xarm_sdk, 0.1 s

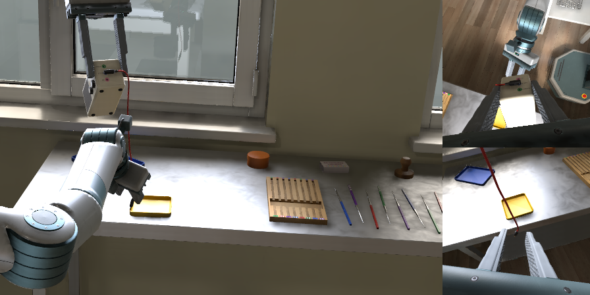R 549 348 119, 10 73 -68, 92 -33 -22, 36. L 495 376 383, 20 -39 -90, -90 -43 -2, 60. Camera 746 -1119 786, 0 94 -35, 100 2 6
right.set_servo_cartesian([549.0, 347.8, 119.3, -162.2, -44.5, 57.9])
right.set_gripper_position(242)
left.set_servo_cartesian([494.8, 375.9, 383.3, -178.9, -26.0, -65.3])
left.set_gripper_position(396)

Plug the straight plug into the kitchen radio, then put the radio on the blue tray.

right.set_servo_cartesian([557.4, 369.0, 98.7, -158.2, -45.1, 53.3])
left.set_servo_cartesian([494.2, 376.1, 384.4, -178.9, -26.0, -65.2])
left.set_gripper_position(329)
